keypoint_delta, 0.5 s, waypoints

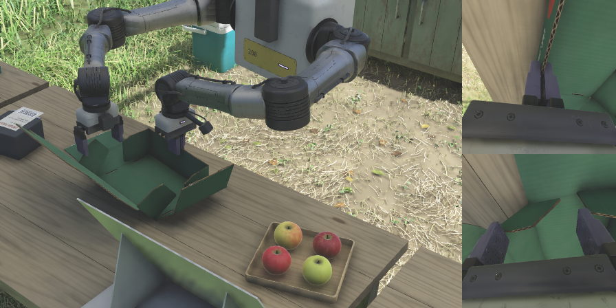R -324 950 1550, 0 100 0, 73 0 68, 94. L -129 967 1556, 0 100 0, -74 0 -68, 3. Base. Camera 1846, 1 54 84, 100 -1 0

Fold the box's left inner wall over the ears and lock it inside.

R547503543500500500500499500 L500503500505501503498500497 B500500500
